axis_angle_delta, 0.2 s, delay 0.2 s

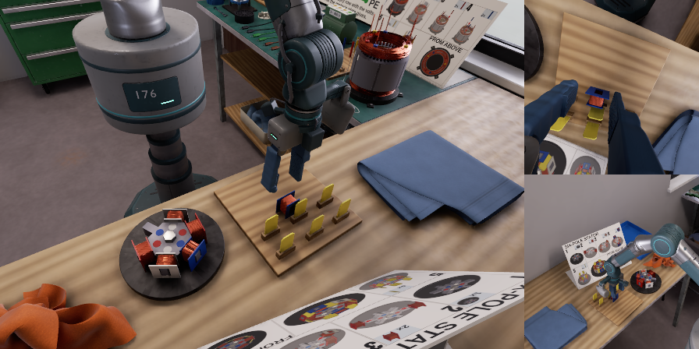R 587 240 895, 0 0 -100, -26 96 0, 53. Camera 994 7 1358, -65 26 -71, 34 94 3

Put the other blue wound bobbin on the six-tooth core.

position: 0.0 -0.1 -0.5
